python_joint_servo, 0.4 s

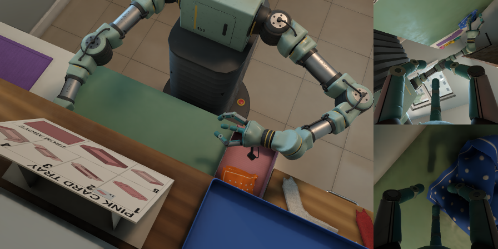R joints 84 21 -87 31 -102 69 -41, 773 -239 28, 42 24 -87, -76 -43 -48, 54, tips 0 -35 146, 31 18 146, -30 18 146. L joints 78 71 -79 108 -47 65 -2, 435 192 187, 2 -94 -34, 100 2 0, 44, tips 0 30 147, 26 -15 147, -26 -15 146. Torso joints 249. Base. Camera 877 241 1191, -36 -15 -92, -44 90 3
right.servo_j([1.471, 0.358, -1.521, 0.540, -1.774, 1.196, -0.722])
right.gripper.move(0.054)
right.move_thumb(0.000, -0.035, 0.146)
right.move_index(0.031, 0.018, 0.146)
right.move_middle(-0.030, 0.018, 0.146)
left.servo_j([1.364, 1.243, -1.380, 1.882, -0.816, 1.135, -0.037])
left.gripper.move(0.044)
left.move_thumb(0.000, 0.030, 0.147)
left.move_index(0.026, -0.015, 0.147)
left.move_middle(-0.026, -0.015, 0.146)
torso.move(0.249)
base.move(0.000, 0.000, 0.000)

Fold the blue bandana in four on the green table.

right.servo_j([1.470, 0.368, -1.523, 0.562, -1.777, 1.192, -0.707])
right.gripper.move(0.055)
right.move_middle(-0.031, 0.018, 0.146)
left.servo_j([1.364, 1.242, -1.381, 1.882, -0.817, 1.136, -0.036])
